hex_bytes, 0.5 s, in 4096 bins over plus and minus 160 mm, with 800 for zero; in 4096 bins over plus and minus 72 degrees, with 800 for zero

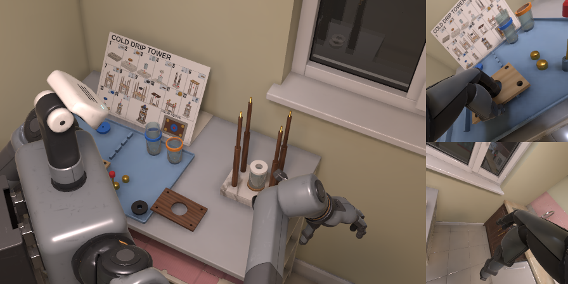R 285 1036 733, 0 100 0, 92 0 40, 96, tips 17 -13 122, 29 106 123, 6 107 125, -18 107 121. L -413 1493 1285, 0 100 0, -46 0 -89, 19, tips 17 -28 123, 25 -63 125, 6 -65 125, -13 -40 62. Base. Camera 2315, 2 72 69, 100 -3 0

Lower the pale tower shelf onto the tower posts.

8038007E68008008000008008008008008008008008008008008008008037FD7D1800800800F3D8008008008008008008008008007FF7F27D7800800800
